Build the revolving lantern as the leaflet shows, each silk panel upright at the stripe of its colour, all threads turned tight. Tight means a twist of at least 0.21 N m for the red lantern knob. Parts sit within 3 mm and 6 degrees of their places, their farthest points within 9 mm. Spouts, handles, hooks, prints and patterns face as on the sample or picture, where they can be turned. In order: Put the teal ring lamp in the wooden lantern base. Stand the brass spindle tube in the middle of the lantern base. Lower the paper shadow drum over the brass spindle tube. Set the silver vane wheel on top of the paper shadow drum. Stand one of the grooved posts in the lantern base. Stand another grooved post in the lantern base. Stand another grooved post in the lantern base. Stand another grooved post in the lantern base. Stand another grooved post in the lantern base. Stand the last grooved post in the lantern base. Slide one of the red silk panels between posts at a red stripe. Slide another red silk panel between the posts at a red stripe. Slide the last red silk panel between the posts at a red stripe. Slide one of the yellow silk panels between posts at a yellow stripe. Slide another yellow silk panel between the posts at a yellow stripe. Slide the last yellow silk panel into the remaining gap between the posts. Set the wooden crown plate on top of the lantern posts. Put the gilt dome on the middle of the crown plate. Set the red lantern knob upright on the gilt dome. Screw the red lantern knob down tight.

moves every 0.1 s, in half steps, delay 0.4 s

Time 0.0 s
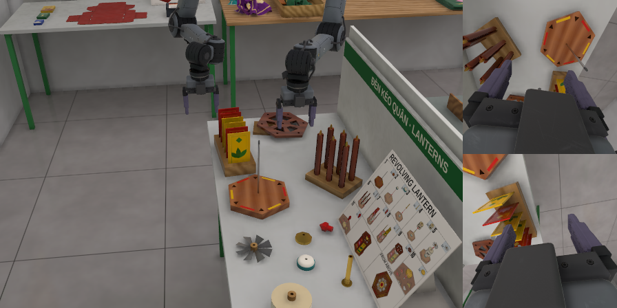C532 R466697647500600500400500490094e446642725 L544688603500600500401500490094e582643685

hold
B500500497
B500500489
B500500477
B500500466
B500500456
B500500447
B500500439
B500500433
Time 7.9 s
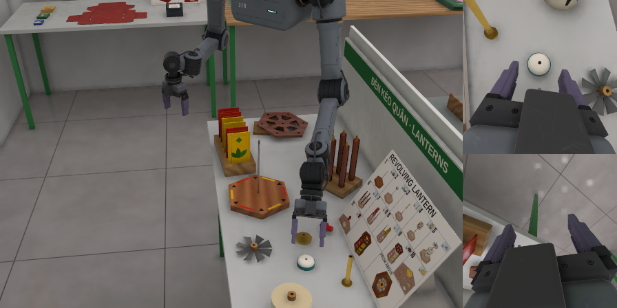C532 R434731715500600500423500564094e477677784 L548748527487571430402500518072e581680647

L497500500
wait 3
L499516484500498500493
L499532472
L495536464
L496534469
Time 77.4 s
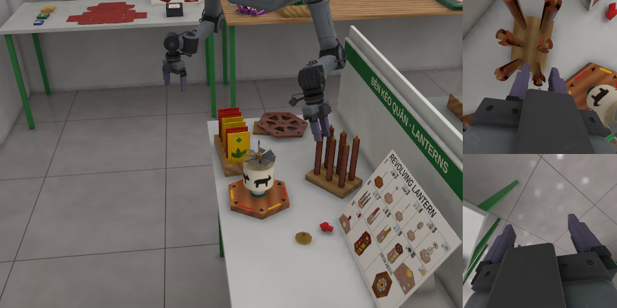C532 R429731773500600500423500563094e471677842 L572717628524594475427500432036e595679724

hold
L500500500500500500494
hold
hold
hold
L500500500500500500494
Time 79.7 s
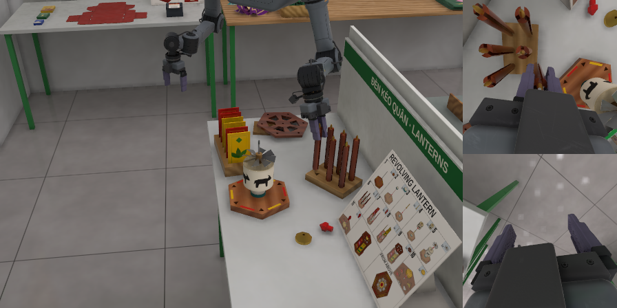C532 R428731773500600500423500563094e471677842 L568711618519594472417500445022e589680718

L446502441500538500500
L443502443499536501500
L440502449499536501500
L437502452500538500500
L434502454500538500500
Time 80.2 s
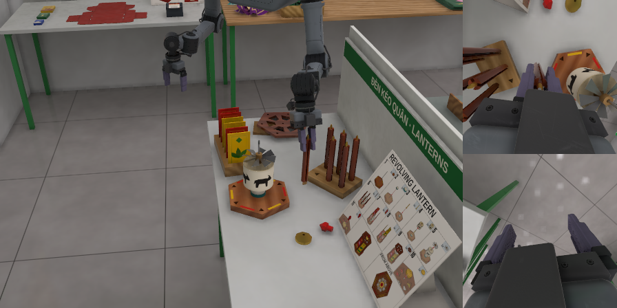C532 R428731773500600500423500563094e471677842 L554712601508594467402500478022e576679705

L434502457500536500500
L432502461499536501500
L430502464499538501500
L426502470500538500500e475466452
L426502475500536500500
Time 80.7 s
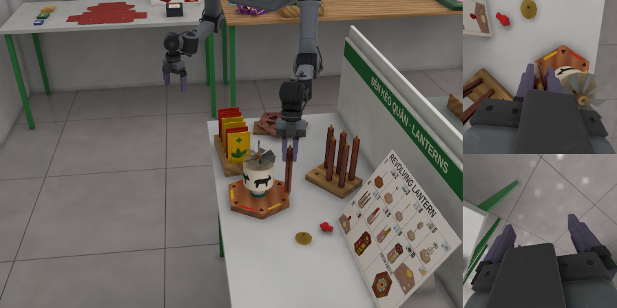C532 R428731773500600500423500563094e471677842 L537712587495594467401500514022e565675692

L426502481500536500500
L423502489500538500500
L424502499500538500500
L427502512499536501500
L434504528499536501500
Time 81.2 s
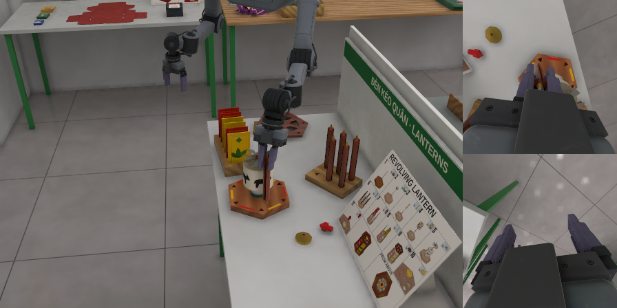C532 R429731773500600500423500563094e471677842 L517713578484594470412500548022e557666680

L443506541500536500500
L461508541501528501500
L479508533501518501500
L493504520500510500500
L498502507
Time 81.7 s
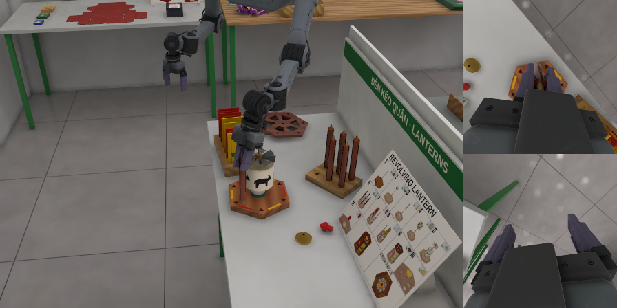C532 R428731773500600500423500563094e471677842 L497714582474594477435501576022e549659674

hold
hold
hold
L500504500
L500508500
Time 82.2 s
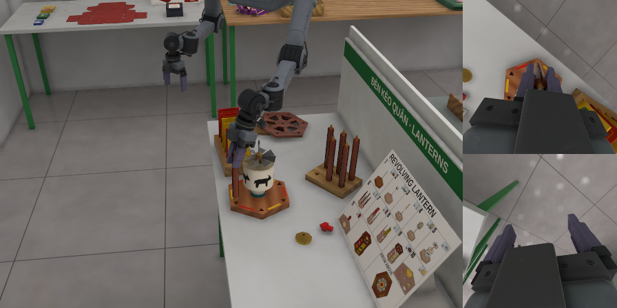C532 R428731773500600500423500563094e471677842 L493716588471594481445500583022e547661677

L500512500501502499500
L500512500
L501510499
L501510499
L500510500
L500510500
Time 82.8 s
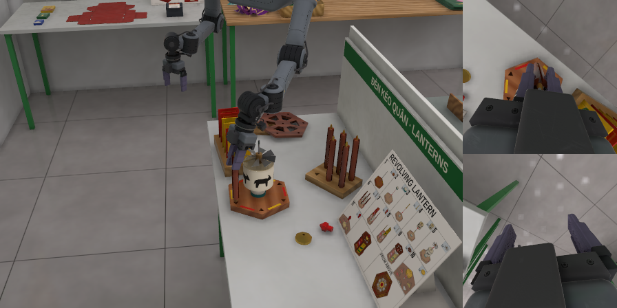C532 R429731773500600500423500563094e471677842 L493718588472594482445500584022e547661676

L500512500
L500512500
L500508500
hold
hold
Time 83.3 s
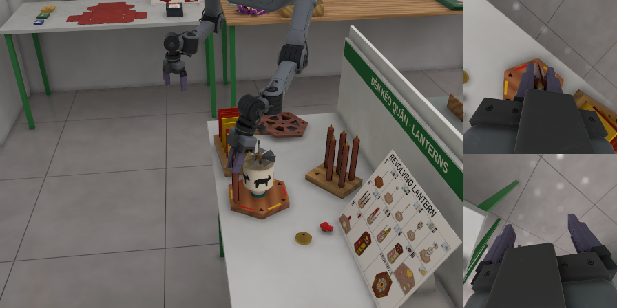C532 R428731773500600500423500563094e471677842 L493721588472594482445500584022e548660676

hold
L500500500500500500513
hold
hold
hold
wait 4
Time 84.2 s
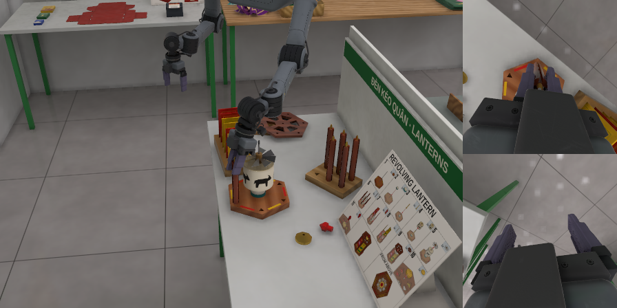C532 R428731773500600500423500563094e471677842 L493722588472594482445500584022e548660675

L500474500
L500446500
L500428500
L504426502500496500505
L524438508500486500500
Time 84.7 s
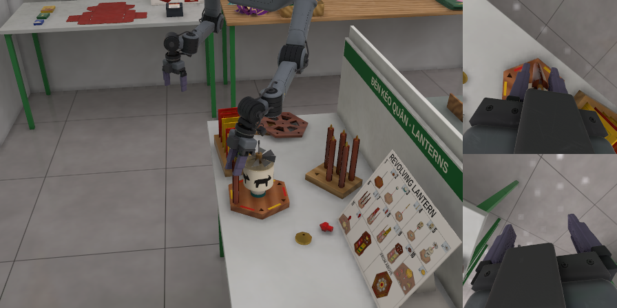C532 R428731773500600500423500563094e471677842 L493722588472594482445500584035e548660675

L546456515500474500500
L561472520500466500500
L564476520500464500500
L563478519500464500500
L563480519501464499500
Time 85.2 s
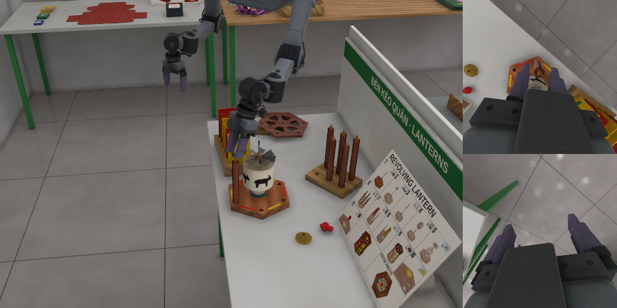C532 R428731773500600500423500563094e471677842 L495705588472594480441500581035e545662678

L564486520501464499500
L564492520500464500500
L566498522500464500500
L566504522500464500500
L564506520500464500500
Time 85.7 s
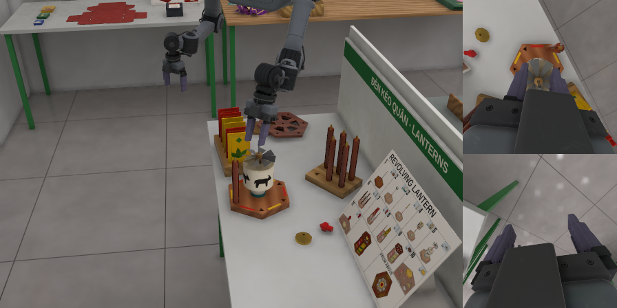C532 R428731773500600500423500563094e471677842 L512697594481594472418500557040e547670689

L564508520500464500500
L564508520500464500500
L566510522500464500500
L566510522501464499500
L566508522501464499500
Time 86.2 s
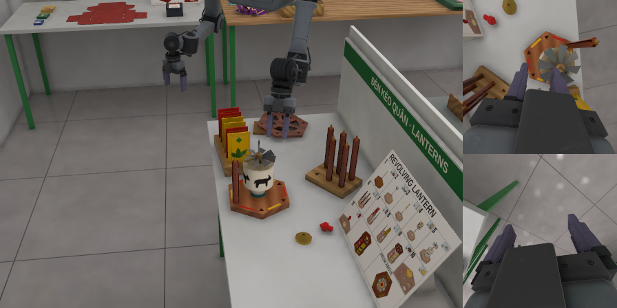C532 R428731773500600500423500563094e471677842 L531697600491594467403500525040e555676698

L566508522500464500500
L564508523500464500500
L564508523500462500500
L566508522500462500500
L565510524500464500500
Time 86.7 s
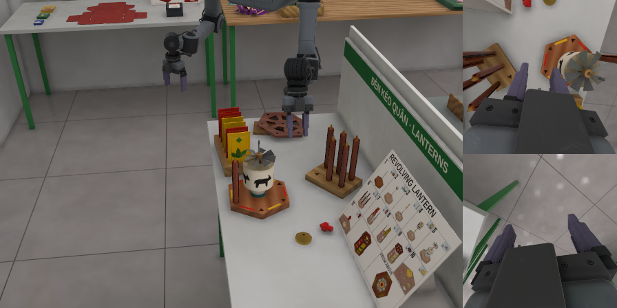C532 R428731773500600500423500563094e471677842 L549699606503594466400500490040e566680705

L564510526500466500500
L564508523500464500500
L560508521501466499500
L549508518501474499500
L533506513500482500500
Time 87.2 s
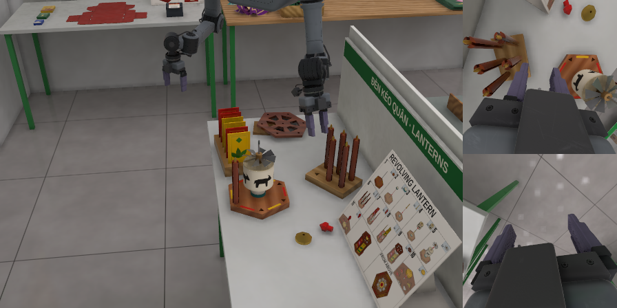C532 R429731773500600500423500563094e471677842 L567702612515594469410500456040e577681711

L517502506500490500500
hold
hold
hold
L500520500499500499500
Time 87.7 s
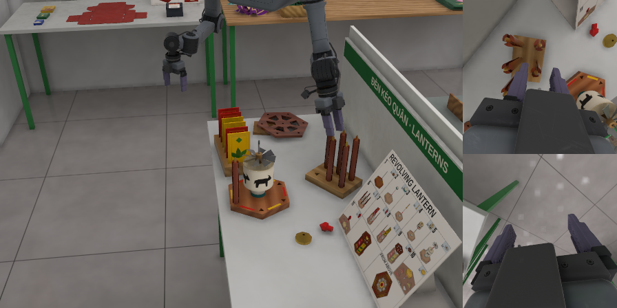C532 R429731773500600500423500563094e471677842 L581704617522594475426500433040e584681716

L499538499499500499496
L499550501
L499554501
L500550500
L500540500
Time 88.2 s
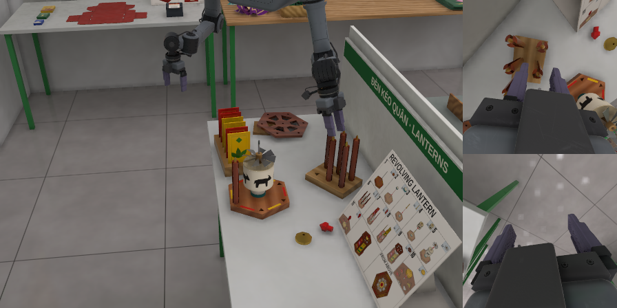C532 R428731773500600500423500563094e471677842 L582706617523594475426500432040e586680716

L500530500
L500522500
hold
hold
L500500500
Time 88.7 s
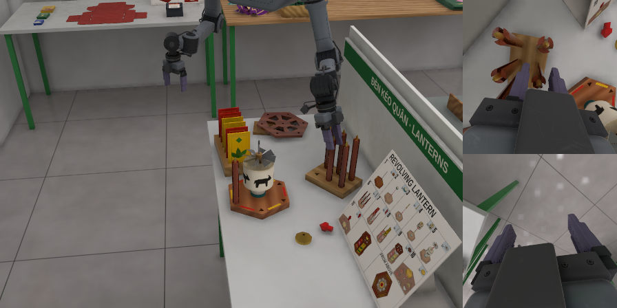C532 R429731773500600500423500563094e471677842 L582719618524594475427500432036e589680718

hold
L500500500500500500494
L500500500
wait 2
L500500500500500500494
hold
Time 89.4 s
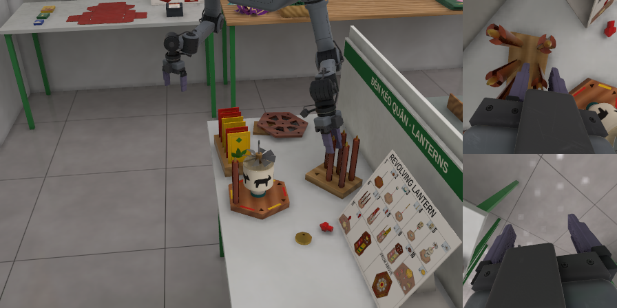C532 R428731773500600500423500563094e471677842 L582722618524594475427500432036e590680719

L500500500500500500494
hold
L500500500500500500494
hold
hold
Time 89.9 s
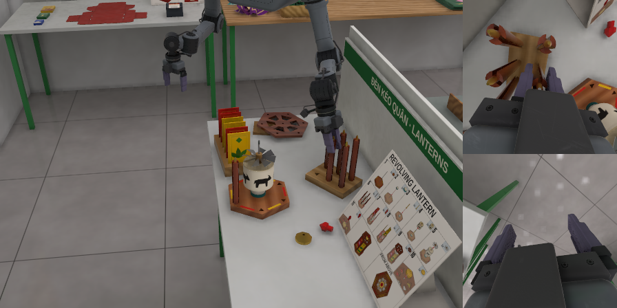C532 R428731773500600500423500563094e471677842 L582722618524594475427500432026e590680719

hold
L500478500
L496458501
L473460500500504500500
L448474502500510500500
L422486503500518500500
L405494508500522500500
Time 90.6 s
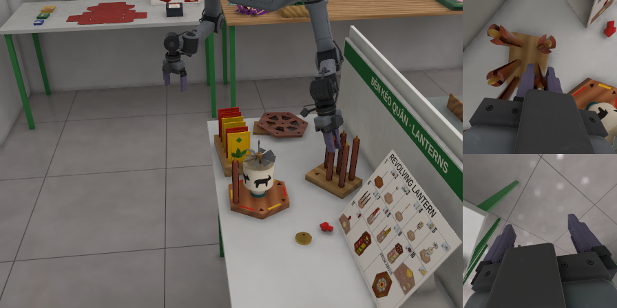C532 R428731773500600500423500563094e471677842 L582720618524594475426500432022e590680719

L396498513500522500500e481502491
L397500518501522501500
L396500519501522501500
L396498519500522500500
L399498514500522500500
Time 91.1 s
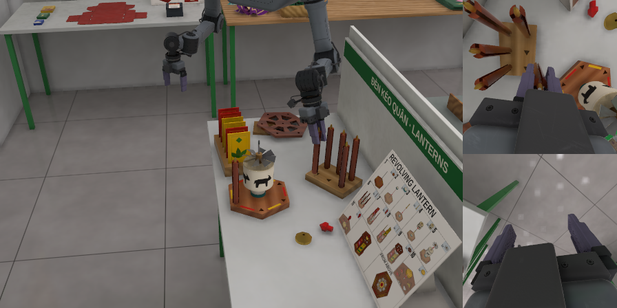C532 R429731773500600500423500563094e471677842 L565714619521594472419500442022e587680716

L398500509501522501500
L395498501500524503500
L396498492499524501500
L399498481500522500500
L401498471501522501500
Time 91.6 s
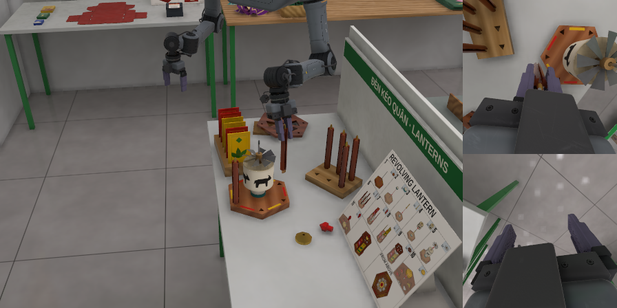C532 R429731773500600500423500563094e471677842 L537713624515594468408501460022e582680711

L406498456501522501500
L418502448500522500500
L441510453499518501500
L465518467499512501500
L487514485
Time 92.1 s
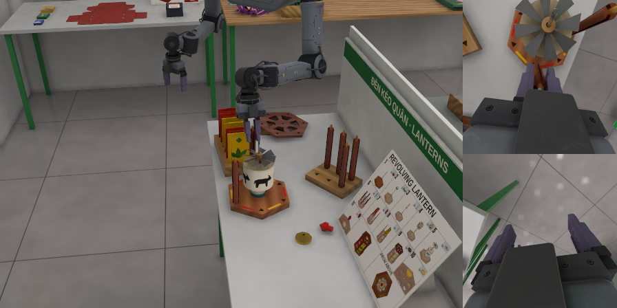C532 R429731773500600500423500563094e471677842 L508713620507594466402500481022e569678700

hold
L501500499
hold
L500500500
L500504500
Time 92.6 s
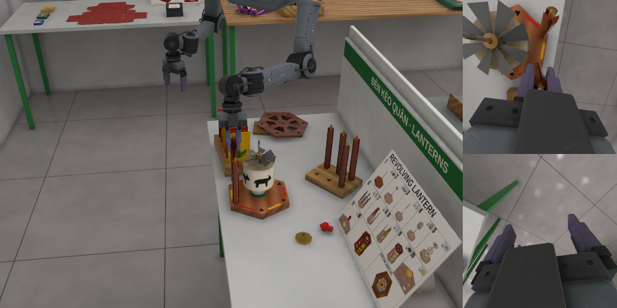C532 R428731773500600500423500563094e471677842 L494716610502594465400500494022e559672689

L500510500
L500512500
L499512501
L499510501
L500510500
L500510500
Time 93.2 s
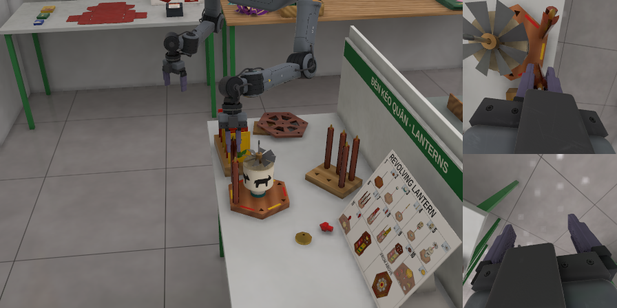C532 R428731773500600500423500563094e471677842 L494717610502594465400500494022e559672689

L500512500
L500512500500502500500
L500510500
L500508500
hold
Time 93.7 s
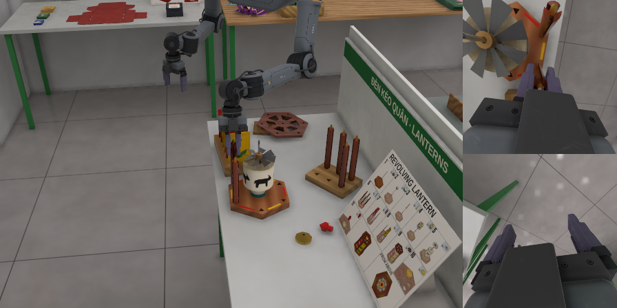C532 R428731773500600500423500563094e471677842 L494720610502594465400500494022e559672689

hold
L500500500500500500513
hold
hold
hold
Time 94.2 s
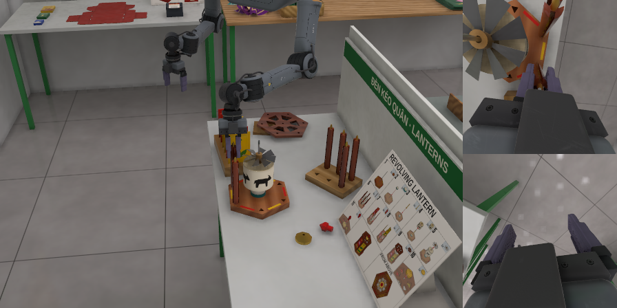C532 R428731773500600500423500563094e471677842 L494722610502594465400500495022e560672689

hold
hold
hold
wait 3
L500474500
L500446500
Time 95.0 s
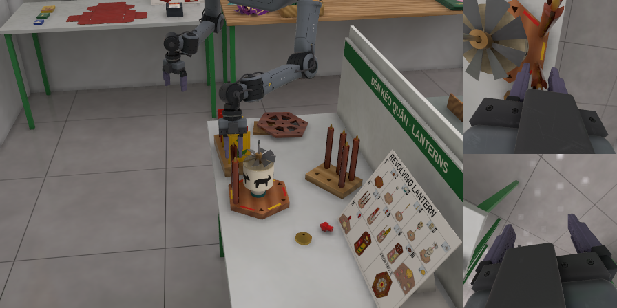C532 R428731773500600500423500563094e471677842 L494722610502594466400500495035e560672689

L500428500
L507424499500498500505
L538438498500492500500
L574456498500484500500
L598468498501480499500
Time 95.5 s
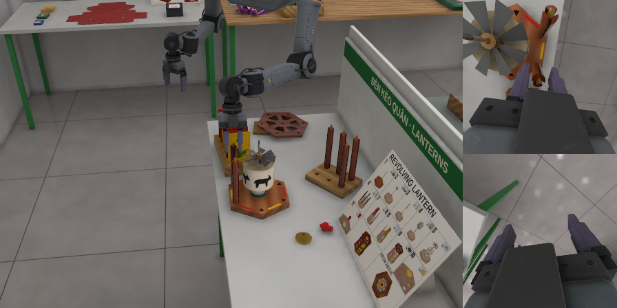C532 R428731773500600500423500563094e471677842 L494715610502594465400500495035e559673690

L602476496501480499500
L602486496500478500500
L606494498500478500500e533512524
L606502498500478497500e531510526
L605508497499478499500e534508523
